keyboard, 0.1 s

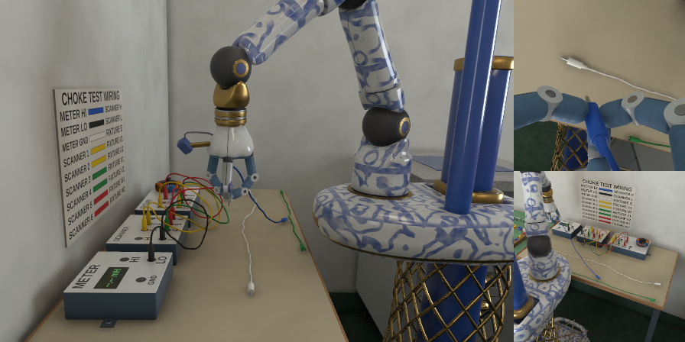R -46 217 742, 1 100 8, 6 -8 99, 5, tips 0 -18 130, 6 4 132, -6 3 133. Base. Camera 1210, 1 21 98, 100 -3 0

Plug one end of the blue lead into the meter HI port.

> a24 w2 i1 x5
